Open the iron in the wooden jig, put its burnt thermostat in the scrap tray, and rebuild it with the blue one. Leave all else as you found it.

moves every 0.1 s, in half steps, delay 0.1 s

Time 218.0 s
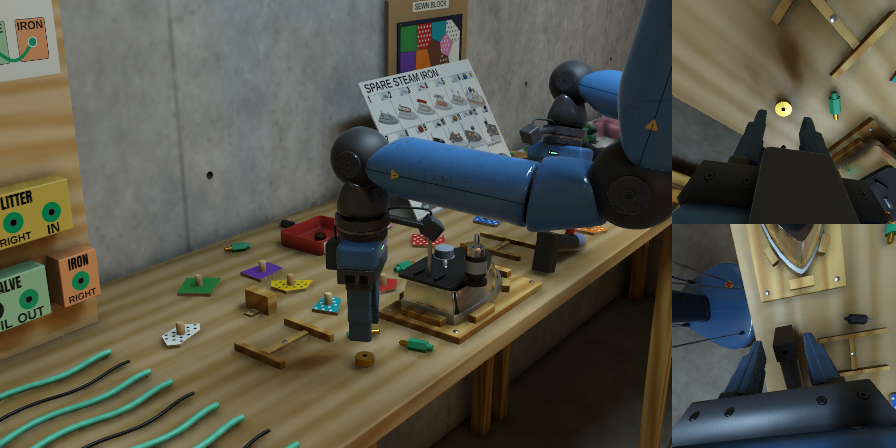C519 R585614571483596480424500565048e657561533 L506623494501600500521500598042e577563457

L501544498
L500540500
L500530500
L500520500
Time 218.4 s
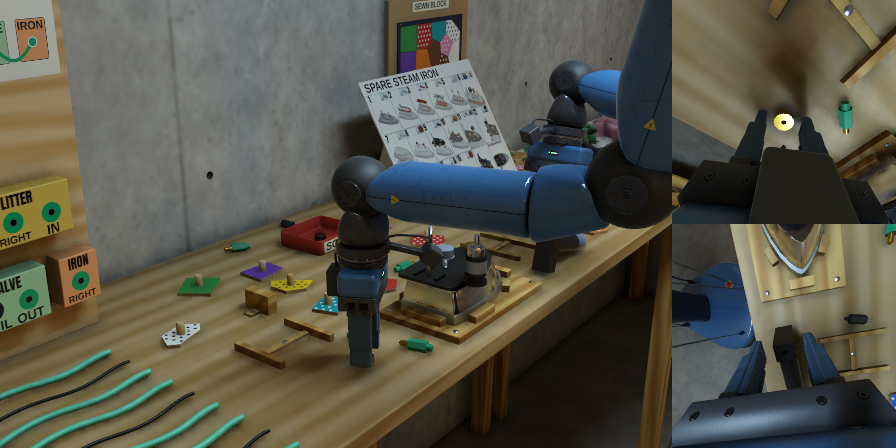C519 R585614571483596480424500565048e657561533 L506632493501600500521500598042e576562458

hold
hold
L500498500501500503475
L500500500
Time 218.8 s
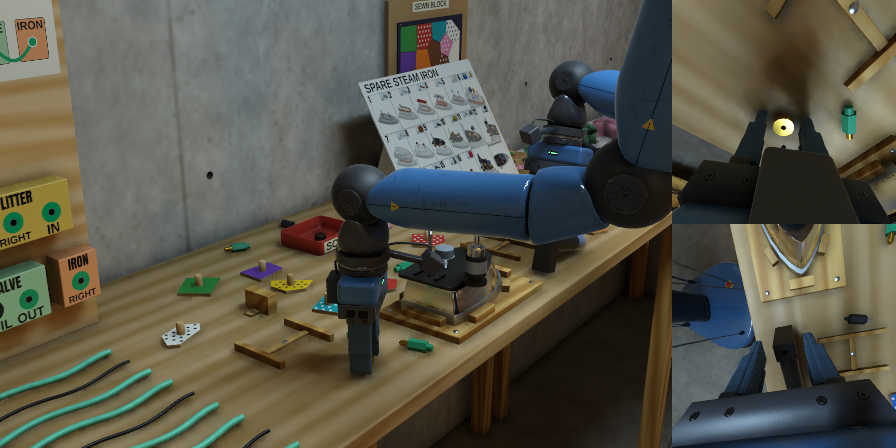C519 R585614571483596480424500565048e657561533 L506634493500600500521500598042e576562458

L500500500500500500500
hold
hold
hold
